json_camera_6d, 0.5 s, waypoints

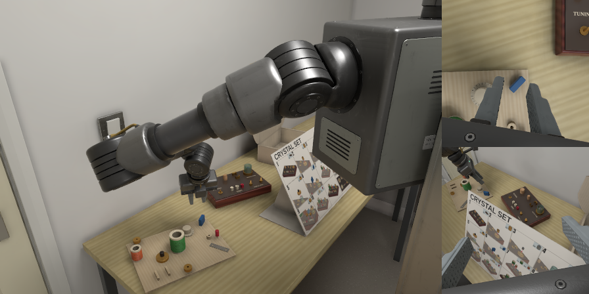R 412 -181 1099, -82 51 24, -8 -53 84, 110. L -76 170 1066, -8 66 75, 97 -13 21, 29. Base. Camera 709, -3 -91 -42
{"right": {"position": [0.412, -0.181, 1.099], "rotation": [-0.561, -0.672, -0.483, -0.084, -0.535, 0.841], "gripper": 0.110}, "left": {"position": [-0.076, 0.170, 1.066], "rotation": [-0.238, -0.741, 0.628, 0.968, -0.131, 0.213], "gripper": 0.029}, "base": [0.000, 0.000, 0.000]}

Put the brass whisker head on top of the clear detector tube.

{"right": {"position": [0.412, -0.181, 1.099], "rotation": [-0.561, -0.672, -0.483, -0.083, -0.535, 0.841], "gripper": 0.110}, "left": {"position": [-0.145, 0.230, 0.976], "rotation": [-0.338, -0.730, 0.594, 0.933, -0.177, 0.314], "gripper": 0.029}, "base": [0.000, 0.000, 0.000]}
